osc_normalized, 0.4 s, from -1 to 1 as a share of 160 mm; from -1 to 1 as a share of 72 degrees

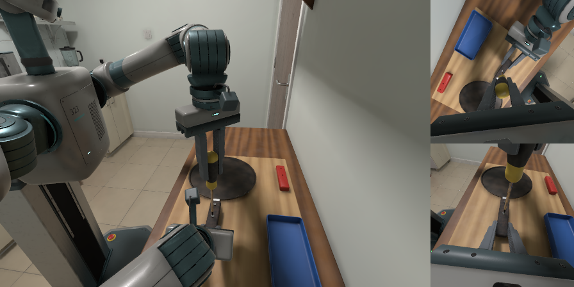R 473 -276 50, 19 68 -70, 96 -26 0, 29. L 485 -239 214, 0 0 -100, -89 -45 0, 29. Base. Camera 455 -623 505, 9 87 -49, 99 -12 -2

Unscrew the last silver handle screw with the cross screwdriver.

[0.000, 0.000, 0.000, 0.000, 0.000, 0.000, 0.99, -0.011, 0.007, 0.000, -0.001, 0.003, -0.667, 1.00, 0.000, 0.000, 0.000]
